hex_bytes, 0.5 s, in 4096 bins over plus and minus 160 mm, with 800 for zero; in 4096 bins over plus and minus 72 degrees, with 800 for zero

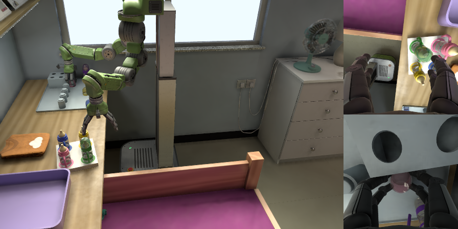R -718 945 1878, 0 100 0, -2 0 100, 32, tips 19 -23 147, 18 25 147, -18 26 147, -18 -25 147. L -318 783 1077, 0 100 0, -97 0 -25, 126, tips 18 74 147, 18 -74 147, -18 -74 147, -18 74 147. Base. Camera 977, 2 54 84, 100 -3 0

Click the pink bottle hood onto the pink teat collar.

800800800800800800E758028837B580073578B8007267848008DC783800800800800800800000800800800800800800800800800800800800800800800
